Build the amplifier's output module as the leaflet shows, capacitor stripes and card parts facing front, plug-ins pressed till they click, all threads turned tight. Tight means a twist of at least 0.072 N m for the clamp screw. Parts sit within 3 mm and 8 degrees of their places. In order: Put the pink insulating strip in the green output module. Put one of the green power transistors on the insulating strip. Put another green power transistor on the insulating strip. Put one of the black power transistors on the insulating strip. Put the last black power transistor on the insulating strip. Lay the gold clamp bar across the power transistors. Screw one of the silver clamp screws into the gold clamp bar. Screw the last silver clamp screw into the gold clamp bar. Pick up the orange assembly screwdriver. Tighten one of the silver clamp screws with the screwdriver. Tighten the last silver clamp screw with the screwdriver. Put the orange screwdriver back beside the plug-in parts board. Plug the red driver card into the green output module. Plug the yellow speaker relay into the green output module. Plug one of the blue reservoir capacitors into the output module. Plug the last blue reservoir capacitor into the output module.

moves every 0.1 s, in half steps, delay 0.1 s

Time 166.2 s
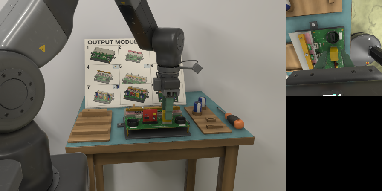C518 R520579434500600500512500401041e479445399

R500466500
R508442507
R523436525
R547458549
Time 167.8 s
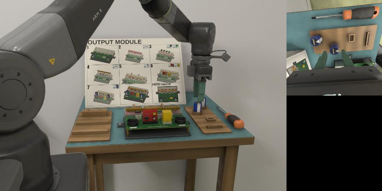C518 R552576468500600500512500401041e494469414

R498508496
R498518496
R499524498
R499524498
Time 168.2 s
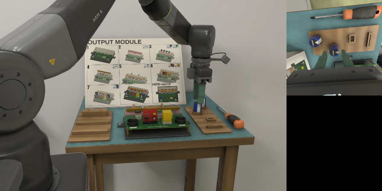C518 R552580468500600500512500401041e495470415

R499524498
R498520496
hold
R499500498
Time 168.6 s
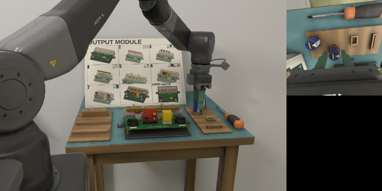C518 R552584467500600500512500401041e496472416

hold
hold
R497498499500500500460
hold
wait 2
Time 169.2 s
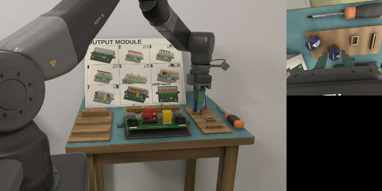C518 R552584468500600500512500401041e496473416

hold
hold
R498494496
R498480496
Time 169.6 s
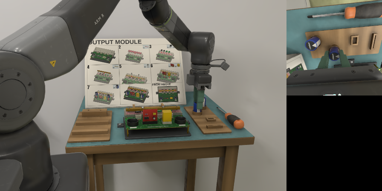C518 R552584468500600500512500401029e495472416

R498458496
R493432490
R484420476
R466432447
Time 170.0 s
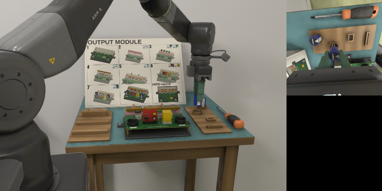C518 R550572465500600500512500401029e492464412

R449458420
R440480406
R440496406
R443512412
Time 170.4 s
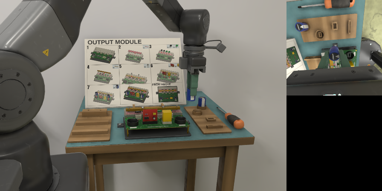C518 R539567447500600501512501401029e485449400

R447524421
R464530446
R482528471
R493518490
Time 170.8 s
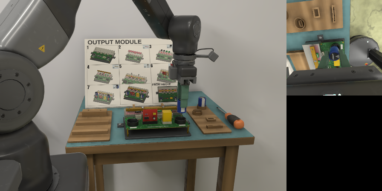C518 R532573435500600500512500401029e483445396

R496506497
hold
hold
R499506498
R496512497
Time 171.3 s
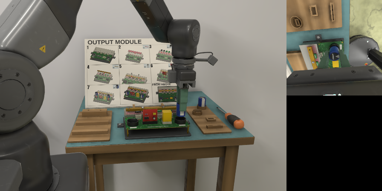C518 R531574435500600500512500401029e483446397

R496514497500502500500
R499510498
R499512498
R499516498
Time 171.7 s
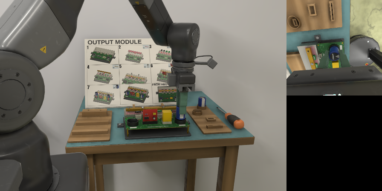C518 R531576435500600500511500401029e484447398

R499518498
R499518498
hold
hold
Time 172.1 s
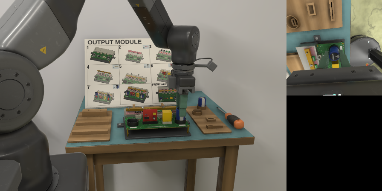C518 R531578435500600500511500401029e485448399

R499498498
hold
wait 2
R499500498500500500512
hold
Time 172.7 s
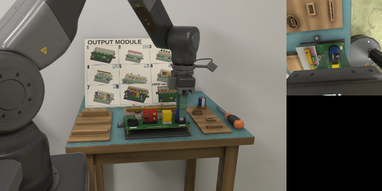C518 R531578435500600500511500401029e485448399

hold
hold
R497496499
R497486499
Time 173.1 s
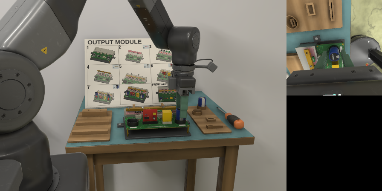C518 R531578435499600500511500401041e485448399

R497472499499500498500
R500446500
R502420504
R519428531
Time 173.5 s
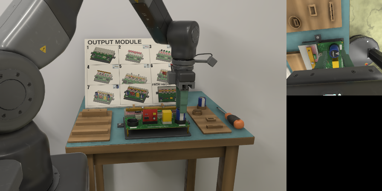C518 R531570435500600500511500401041e481443394

R537456564
R552484586
R554494592500498500500
R554500592
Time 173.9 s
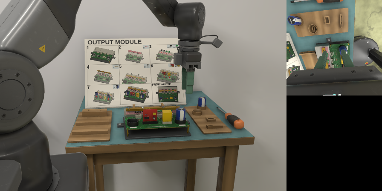C518 R540562450500600499511499401041e485450401

R553502590
R553512590
R553522588
R546540578
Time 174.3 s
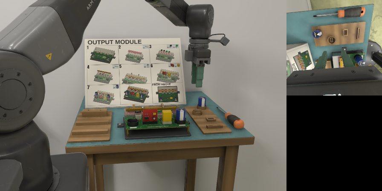C518 R552564470500600499512499401041e493467414

R539552564
R524552542
R512542521
R503524505502498499500
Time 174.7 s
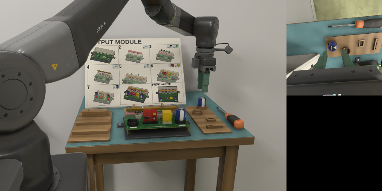C518 R559574482500600499512499401041e497483422

hold
R498500496502500499500
hold
hold
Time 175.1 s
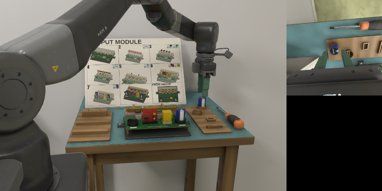C518 R559577482500600500512500401041e498483422

R499506498
R499516498
R499524498
R499524498
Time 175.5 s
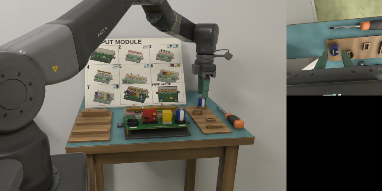C518 R559579482500600500512500401041e498485422

R499522498
R499518498
R499510498
hold
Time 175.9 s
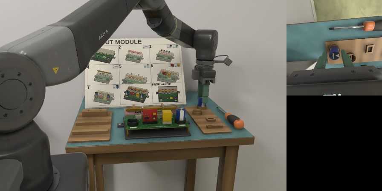C518 R559584482500600500512500401041e499487423

hold
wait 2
R496498497500500500460
hold
R499498498
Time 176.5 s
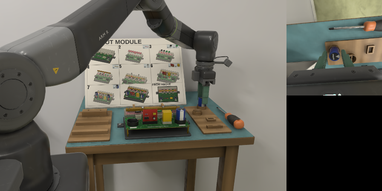C518 R559584482500600500512500401041e499487423

hold
hold
hold
R499488498
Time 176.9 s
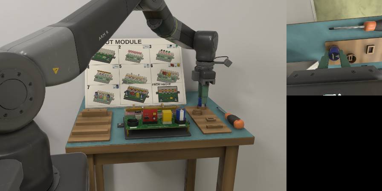C518 R559584482500600500512500401029e499487423

R499470498
R496444495
R489420492
R475410481
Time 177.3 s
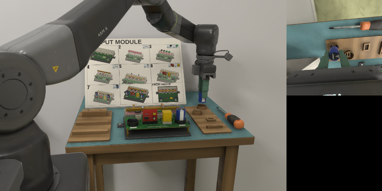C518 R558571481500600500512500401029e497481421

R452418463
R431436448
R419454436
R415472432
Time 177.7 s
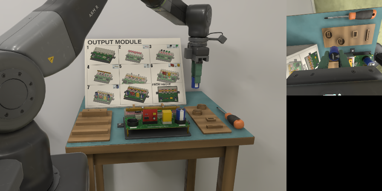C518 R544559470501600500512500401029e487461412

R413484433
R413494433
R412496431
R411498429
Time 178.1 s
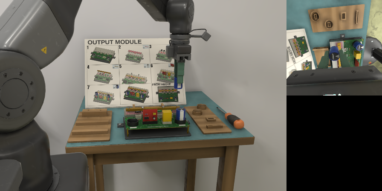C518 R527558457501600500512500401029e476446401

R412498431
R410498432
R410498432
R412500431
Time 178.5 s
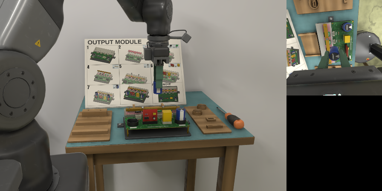C518 R508558443501600500512500401029e465436391

R412502431
R427524444
R454558464500502500500
R479572483
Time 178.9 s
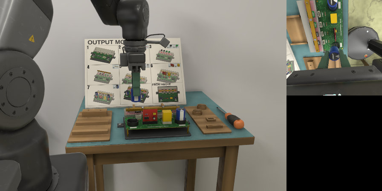C518 R494564431501600500512500401029e459433386

R493560494
R499536498
R499514498
hold
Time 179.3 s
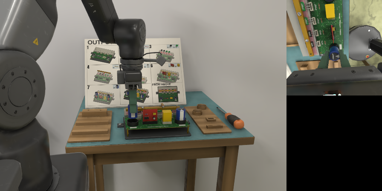C518 R493574431500600500511500401029e461436393

hold
R497504499
R497512499
R497514499
R499512498
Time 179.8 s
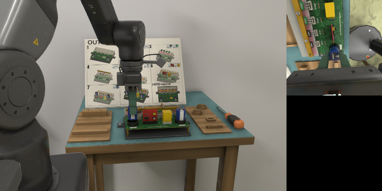C518 R493575431500600500511500401029e462437395

R499512498
R499516498
R497516499
R497516499
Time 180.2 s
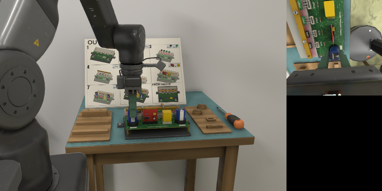C518 R493577431501600500512500401029e462438396

R497516499
hold
hold
R499500498
hold
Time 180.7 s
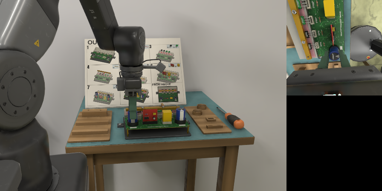C518 R493578431501600500512500401029e463439397

hold
hold
R499498498
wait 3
R499498498500500500518
hold
hold
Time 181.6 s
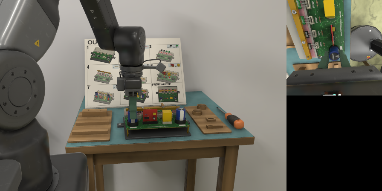C518 R493578431500600500512500401032e463439397

hold
hold
R497490499
R497476499
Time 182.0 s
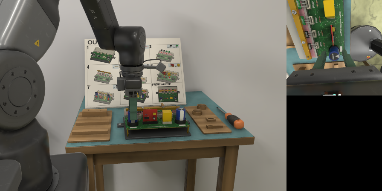C518 R493578431500600500511500401047e463438396

R497450499
R498426496
R496412491
R492406484
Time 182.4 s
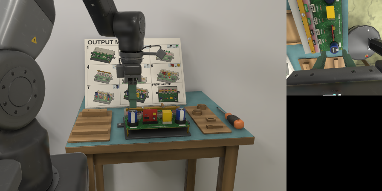C518 R493563430500600500512500401047e458432385

R489406476
R486412469
R481426460
R479444455
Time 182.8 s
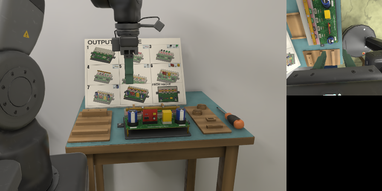C518 R490545424501600501512500401047e451424366

R481466460
R486486469
R491496485
hold
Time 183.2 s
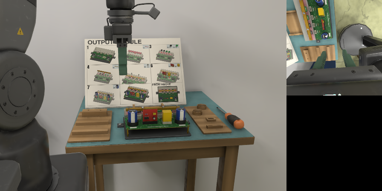C518 R487540417501600500512500401047e448423357

R500500500
hold
hold
hold
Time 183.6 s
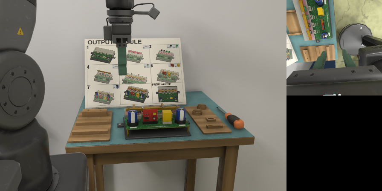C518 R487540417500600500512500401047e448423357

hold
hold
hold
hold
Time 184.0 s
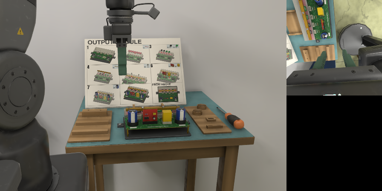C518 R487540417500600500512500401047e448423357

hold
hold
hold
hold
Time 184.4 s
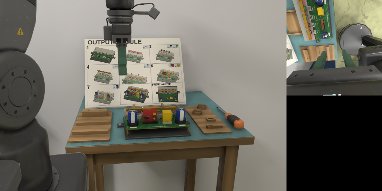C518 R487540417500600500512500401047e448423357

done
